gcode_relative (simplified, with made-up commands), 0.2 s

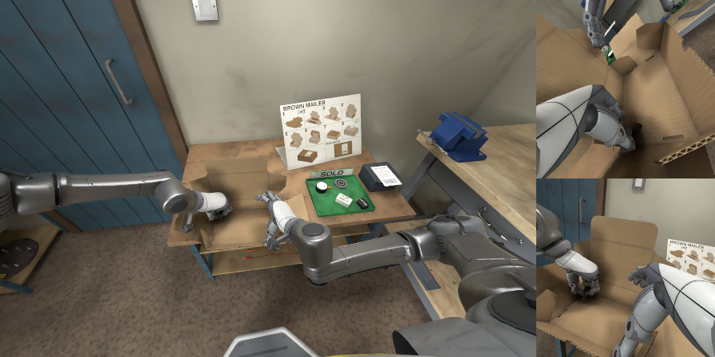R 482 -50 115, 29 46 -84, 95 -6 30, 104, tips 7 -23 126, 25 126 126, 6 126 127, -11 126 123. L 580 95 33, 20 6 -98, -31 95 0, 0, tips 18 -41 121, 20 -55 120, 7 -48 68, -11 -46 60. Base. Head -9 46. Camera 131 -14 673, 69 -11 -72, -16 -99 0

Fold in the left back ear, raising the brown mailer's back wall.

T1 G91 G1 X-6.3 Y-3.4 Z2.5 A4.4 B-0.3 C-11.3 S103.2
